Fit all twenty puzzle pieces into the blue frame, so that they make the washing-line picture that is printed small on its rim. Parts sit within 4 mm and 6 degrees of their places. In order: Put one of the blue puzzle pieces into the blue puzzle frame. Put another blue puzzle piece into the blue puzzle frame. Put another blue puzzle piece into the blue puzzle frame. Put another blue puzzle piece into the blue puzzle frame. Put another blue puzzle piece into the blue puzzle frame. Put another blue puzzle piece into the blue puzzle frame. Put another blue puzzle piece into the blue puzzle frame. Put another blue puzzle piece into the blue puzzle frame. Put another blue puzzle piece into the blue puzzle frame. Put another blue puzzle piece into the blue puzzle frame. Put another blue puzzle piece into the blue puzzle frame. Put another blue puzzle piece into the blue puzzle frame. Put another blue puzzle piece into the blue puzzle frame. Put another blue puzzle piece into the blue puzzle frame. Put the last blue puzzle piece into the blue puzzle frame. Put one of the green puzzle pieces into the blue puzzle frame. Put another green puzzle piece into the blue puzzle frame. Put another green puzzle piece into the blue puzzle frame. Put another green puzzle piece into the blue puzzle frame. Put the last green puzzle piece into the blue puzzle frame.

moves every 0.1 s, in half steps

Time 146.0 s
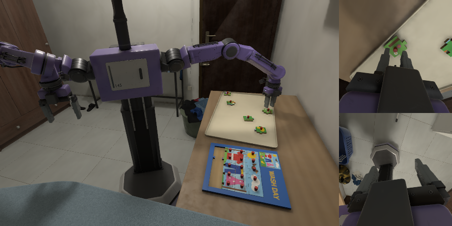C530 R388589404500600500401500485094e318531451 L644649511500600500403500476030e570553503

L500502500500500500500
hold
hold
L500512496
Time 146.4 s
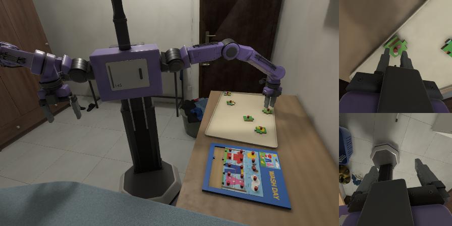C530 R388589404500600500401500485094e318531451 L644649511500600500403500476030e570554503

L500526494
L500532496
L502530498
L502518500
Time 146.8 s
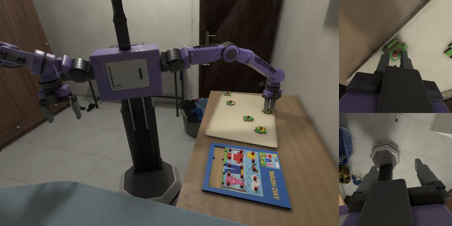C530 R388589404500600500401500485094e318531451 L644654510500600500403500476030e571558504

hold
hold
L500498498500500500470
hold
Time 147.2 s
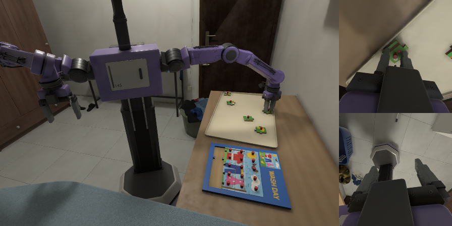C530 R388589404500600500401500485094e318531451 L644655510500600500403500476030e571559505

L500500500
hold
hold
hold
L498486498500496500500
